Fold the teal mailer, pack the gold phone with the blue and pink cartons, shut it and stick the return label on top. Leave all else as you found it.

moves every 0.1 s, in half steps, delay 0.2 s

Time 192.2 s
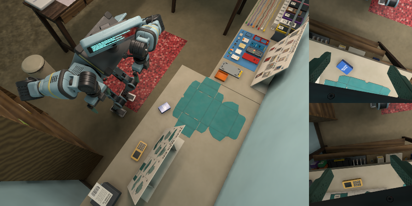C566 R424710345501600500545500589110e350674346 L477716394499600500546501589110e496689463

hold
R500498500 L500496500
R500490500e502502485 L500490500e503502495
R499480502e503500474 L497480501e503500490
R497472501e502490476 L498472499e501492491
R498466499e502480480 L499466502e498482492
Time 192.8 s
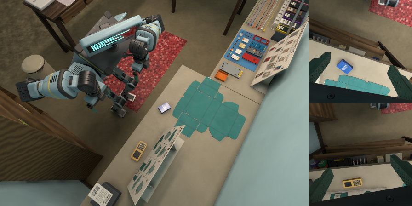C566 R424708345501600500545500589110e350674344 L477714394499600499546501589110e496689462

R500456500e504472486 L499456502e495474493
R502450501e505468491 L500450500e491470492
R500452500e504468493 L500452500e491470492
R500458500500500500500e501468494 L500458500e492468498
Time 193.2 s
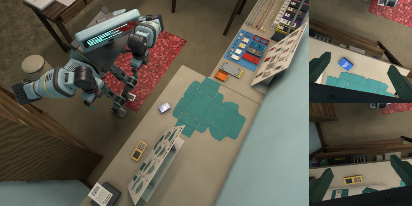C566 R424698345501600500545500589110e351669341 L477704394500600499546501589110e495684460

R500460500e500466496 L500460500e493462500
R500460500e499464497 L500460500e492460502
R500458500e499464497 L500458500499500497500e492458502
R500460500498500499500e498464499 L500460500e494460503
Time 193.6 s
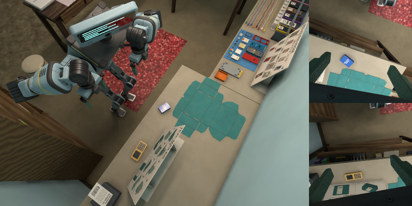C566 R424689345501600500545500589110e352661340 L477695395500600499546501589110e493676460

R500460500e498464499 L498460499500500500500e492460502
R499460502e500464500 L500460500e492460502
R500462500e500464500 L500460500e494460503
R500462500e498462499 L499462502e494460503
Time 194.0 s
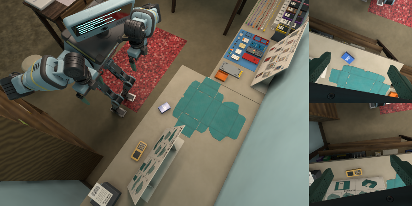C566 R424680345501600499545500589110e352653339 L477686395500600499546501589110e491667460

R500458500e497460501 L499458502e492458502
R500458500e497460501 L500458500e492460502
R499460502e497460501 L498460499e492460502
R499460502501500498500e495458501 L498458499498500499500e492458502
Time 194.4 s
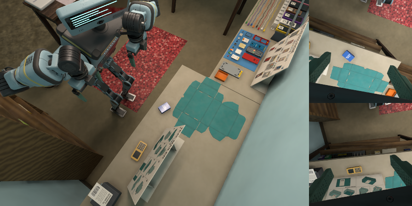C566 R424671345501600499545500589110e352644340 L476677395500600499546501589110e489658461

R500456500e494456503 L500456500e491456504
R498458499e496454502 L499456502e489456503
R497460501e496454502 L499460502e489458503
R499458502e495452504 L500458500e485456503
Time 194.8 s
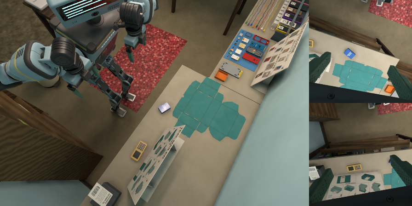C566 R423661345502600499545499589110e351635340 L476667395501600499546501589110e487649462

R500458500498500499500e496450507 L500458500e483458502
R500458500e496450507 L500458500e482458503
R500462500e496450507 L499462502e480460502
R500464500e495450509 L500464500e477460503
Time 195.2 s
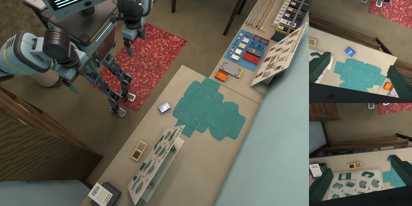C566 R423652345502600499545500589110e350624341 L476658395501600499546501589110e484639462

R501470498502500501500e498452508 L501470498e475464504
R504478498e499454509 L504480498e475470504
R506488497501500503500e501468505 L504490498502500501500e478480501
R506500497 L505502499
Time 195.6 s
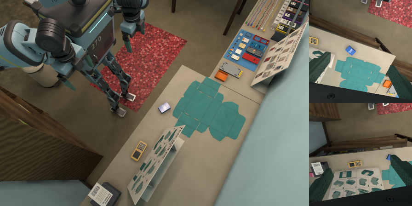C566 R424645345502600500545499589110e349613343 L476651395501600499546501589110e479631463

L506506497501500503500
hold
hold
hold
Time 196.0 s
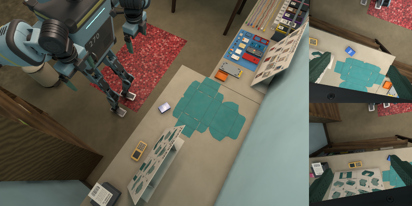C566 R425646344500600500545500589110e351612343 L478652394499600500546501589110e478631463

hold
L500500500 B503502499
B511507498
B522514496
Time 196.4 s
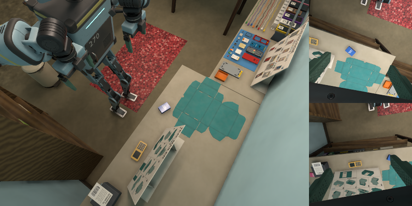C566 R424645345501600500545500589110e351612343 L477652394499600499546501589110e478631463

L510500503500500500500 B532521494
L512500502 B539526493
B545530492
B549533491
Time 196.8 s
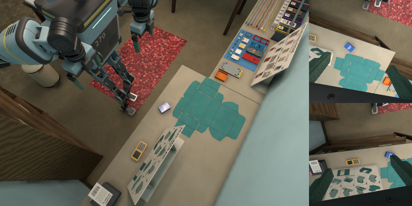C566 R438645346501600500547500588110e364612346 L491652394499600500547501588110e493631463

B550534491
B550533491
B547530491
B543527492
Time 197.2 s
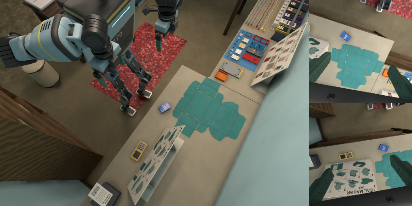C566 R461645348501600500549500587110e387612349 L516652395499600500550501587110e519631463

B535523494
B526518495
B517512497
B508505499
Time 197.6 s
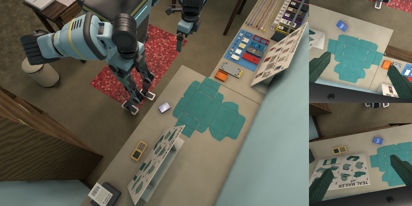C566 R478645348500600500551500586110e403612351 L534652394499600500551501586110e538631462

hold
hold
hold
hold
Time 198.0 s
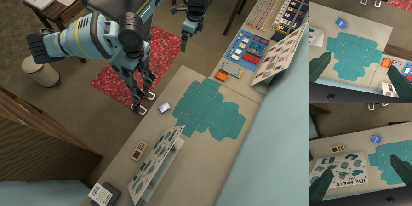C566 R479645348501600500551500586110e405612351 L535652394499600500552501586110e540631462

hold
hold
hold
hold
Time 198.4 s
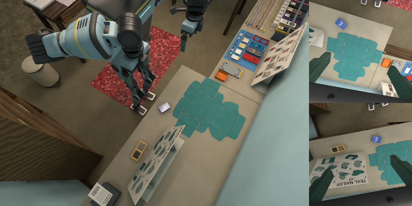C566 R480645348501600500551500586110e406612351 L536652394499600500552501586110e540631462

hold
E501501
E516507
E543519
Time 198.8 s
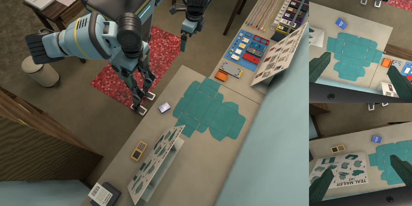C566 R480645348501600500551500586110e406612351 L535652394499600500552501586110e540631462

E569530
E580535
E567529
hold
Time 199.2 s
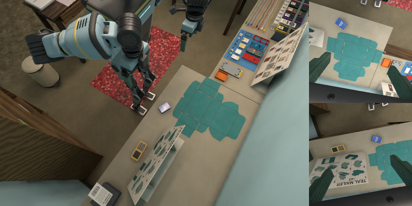C566 R479645348501600500551500586110e406612351 L535652394499600500552501586110e540631462

hold
hold
hold
hold
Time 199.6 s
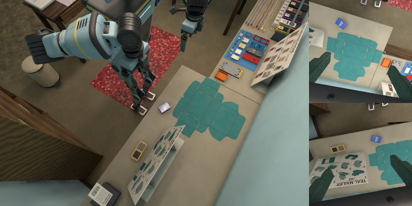C566 R479645348501600500551500586110e406612351 L535651394499600500552501586110e540631462

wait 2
R489514494501514510470 L507508499497500503460
R478528488502530520500 L516518497496500504460e518508514
R465542483500546530500 L526530496493498507460e527508521
R454550482500558538500 L533536494491498508460e530508524
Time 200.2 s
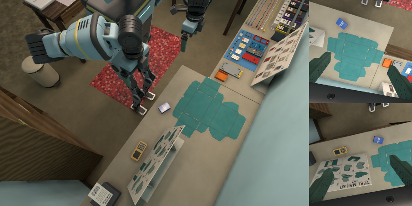C566 R477648346493600501560503580094e406611351 L537654393498600498552503586095e542632463

R447554483499568541500 L536540495491498508460e531512526
R444554483497574541500 L537542493490496507472e533520524
R443552487494574538500 L537544493490494504500
R445552493496576534500 L537544493490494504500
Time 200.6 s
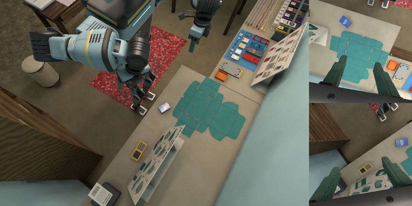C566 R466660343467594510587526542080e409610352 L544662392492599491549512586038e549635468

R450554499497578530500e497500500 L538546495491494502500
R456554502497580527500e496500501 L538546495492494500500
R466554507499582523500e487506498 L537544496492494500500
R475560512502582517500e480514493 L538548495493494498500
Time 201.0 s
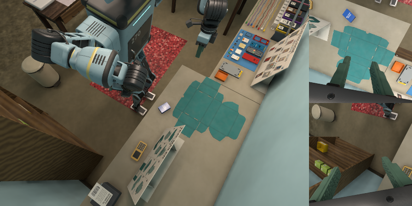C566 R455672342458585532587547488080e408610352 L552672391492598484545518587038e555641473

R490560512505582512500e473516492 L537546496494494497500
R502558511508584506500e471520492 L537546496493494495500
R518556511511584501500e468522491 L538546498493494495500
R532556509516584497500e468526489 L538550500495494494500e518536514
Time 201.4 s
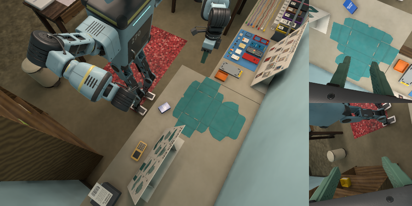C566 R453684344479580556559557442080e403613350 L561682390494597478541522588038e560647476

R547546501519582494500e467528490 L538544500495494494500
R556544493522582491500e468534486 L538550500495494494500
R564538485524580491500e468538486 L537550502495494491500
R569530475526580490500e471540486 L537544502495494491500
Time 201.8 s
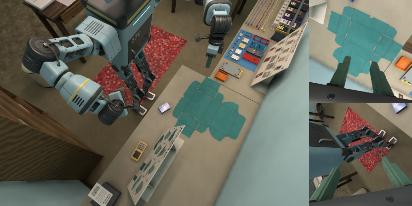C566 R462696345522570568518566427080e397620348 L569693390499597475538524589038e563655479

R572528467530580489500e471546483 L538550503498494491500
R574524457530578489500e473550482 L537548505496496490500
R573526447533576489500e474556480 L535546506495496488500
R569530442536576492500e481560479 L535550506496496490500
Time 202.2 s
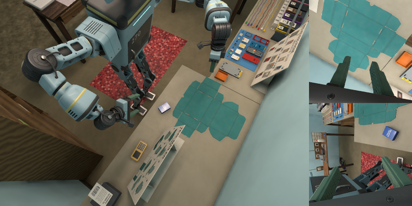C566 R478702338565552556483581444080e391630344 L577703391507596472536524590038e565659482

R565534438540576493500e485568478 L536548507498496489500
R563538435541574495500e484574479 L536548507498496489500
R560550438544572501500e488586478 L534550507496498487500
R552556444542566505500 L532546509498500486500
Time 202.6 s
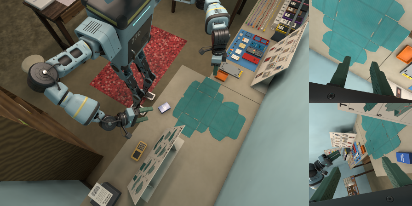C566 R492709324590536525467593487080e387644339 L585715392516594470536523591038e567665485

R536544465532548506500 L524534508499500490500
R519528485518528505500 L513518505500500494500
R513520494511518503500 L508512503499500496500
R513520494511514503500 L507512502
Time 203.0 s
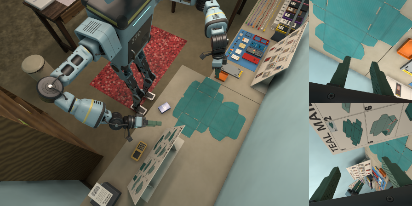C566 R500719316593537500464591523080e386659336 L590722394523592469537521590038e568668487

R515520492511514503500 L508512503500500497500
R512522492513516505500 L508512503500500497500
R510520491513516505500 L508512503499500496500
R510520493513516505500 L508512503499500496500
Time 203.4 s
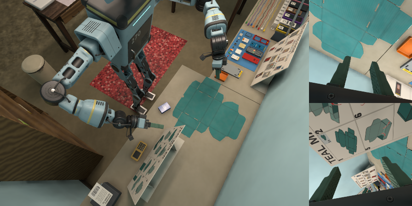C566 R503724315592540493465587536080e387665335 L592725395525592469538520590038e568670487

R511526501514514506500 L510514505500500494500
R513530505515516508500 L510516505500500494500
R514534506515518511500e513532496 L511518503500500494500
R514532506515518511500e516524494 L511518503500500494500e500504503
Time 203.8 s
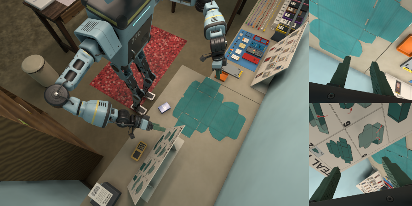C566 R505729315588546488465580549080e388672335 L594728395529590468539519590038e568671488

R514530506517516509500 L510516505500500494500
R515536511519518512500 L513512505499500493500
R517568533529524525500 L518538511500502492500
R520576555536530537500 L526544511501504486500
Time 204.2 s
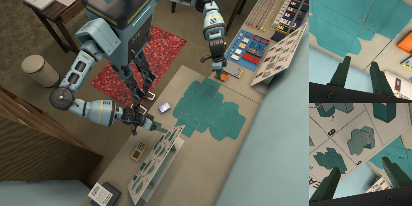C566 R508737316582554483467570563080e392678333 L596732397533589469539517590038e568672489

R519576580537526547500 L528550515499506482500
R510566594534518553500 L526552517501506480500
R495550605528510555500 L523550517501508480500
R483534610523504561500 L522550515501510480500e500520508
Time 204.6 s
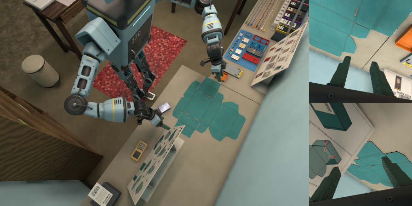C566 R512753332557581489462538584080e405692332 L602742400542585468545512589038e569678491

R472514603515496562500 L518550516501510480500
R466498590509490557500 L516546515502510482500
R467490568503488548500 L509540513502510485500
R472486544500490535500e557498500 L507526510502508487500
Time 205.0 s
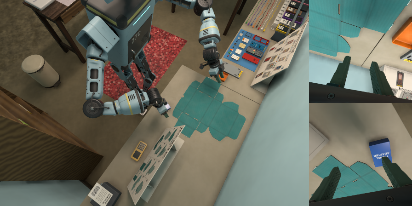C566 R507757354517599500451508587080e423700332 L606753403551578465552504585038e569683493

R483490520499494520500e533490497 L503512506
hold
hold
hold
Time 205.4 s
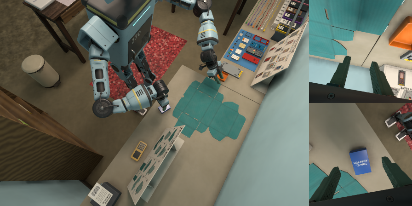C566 R503755361500600500446500584080e431699332 L606757404554576464555500583038e569685494

R521538508
R542574516
R542584516 L501502499
R531574510
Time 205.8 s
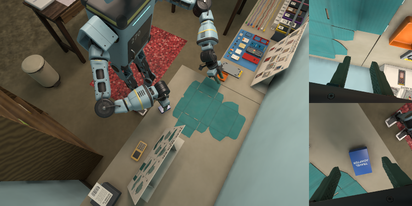C566 R507763362500600501446499584080e435704334 L606757404554576464555500583038e569685494

R514568506
R504556502
R500534500
hold
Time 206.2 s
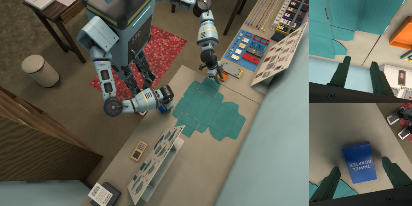C566 R512777363500600500446500584080e439710339 L606757404554576464555500583038e569685494

hold
hold
R500500500500498500460
R500500500500498500460
R500500500500500500460
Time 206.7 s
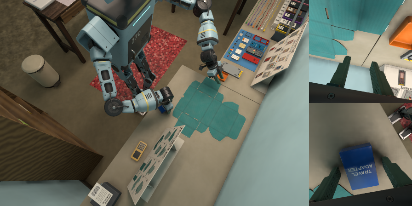C566 R512779364500600500446500584080e439711339 L606757404554576464555500583038e569685494

R500500500500502500460
R500500500500500500460
R500500500500500500490
R500500500500500500490
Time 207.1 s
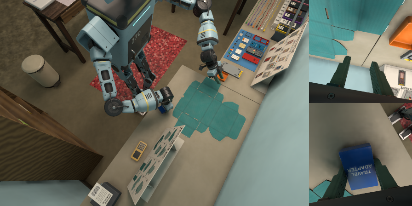C566 R512779364500600500446500584049e439711339 L606757404554576464555500583038e569685494

R500500500500500500490
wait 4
R499460496
R491426487
R471434459
R448466431
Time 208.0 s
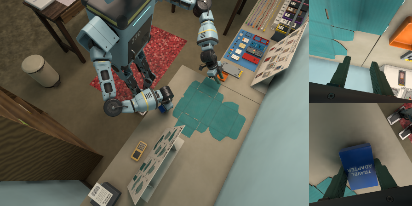C566 R511771362501600500446500584049e438707337 L606757404554576464555500583038e569685494

R436486415
R433496412e427456480
R433500412
R438506413
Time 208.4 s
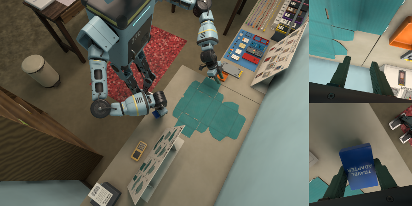C566 R498766345500600501446500584049e423699332 L606757404554576464555500583038e569685494

R452530435499500501500
R468554459
R485558481
R496546496
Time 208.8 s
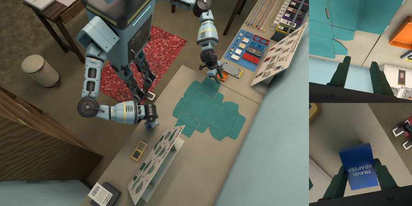C566 R487773331500600500446500584049e414695331 L606757404554576464555500583038e569685494

R501524501
hold
R500500500
hold
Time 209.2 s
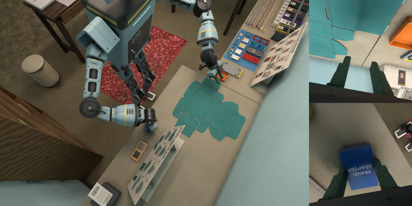C566 R487779330500600500446500584049e414698332 L606757404554576464555500583038e569685494

R500500500500500500513
hold
hold
hold
R500492500
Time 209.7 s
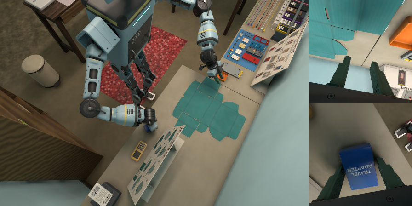C566 R487779330500600500446500584062e414698332 L606757404554576464555500583038e569685494

R503454500
R511414498500506497500
R545416497501522486500
R582438493500538473500
R612464490500550465500
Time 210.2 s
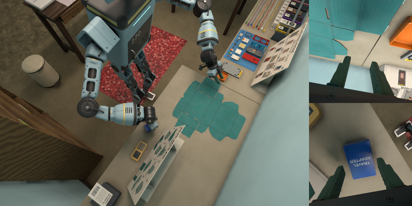C566 R489766330502600500449502586062e413693331 L606756404554576464555500583038e569685494

R625484486499558460500e548524505
R627492485499560460500e553530508
R625490483498562459500
R627492485499562457500
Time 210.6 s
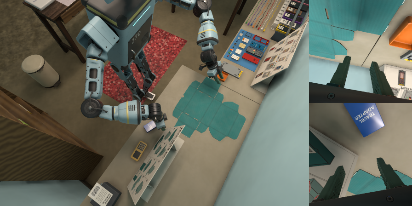C566 R513759328527596494487510599062e423698331 L606757404554576464555500583038e569685494

R625490483498560456500
R624490482496560457500
R615490484498556462500
R573494491498536474500
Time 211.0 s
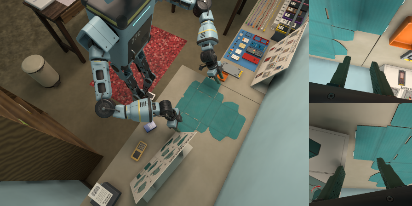C566 R541757324549584476535506593062e439708337 L606757404554576464555500583038e569685494

hold
hold
hold
hold
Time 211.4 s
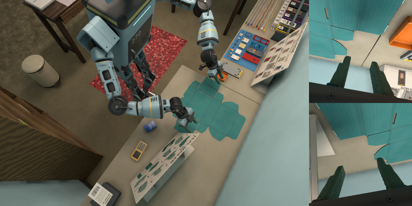C566 R553755322554576464555500583062e446712341 L606757404554576464555500583038e569685494

hold
Re502486493
R500500500e504472483
R501498499e504464480
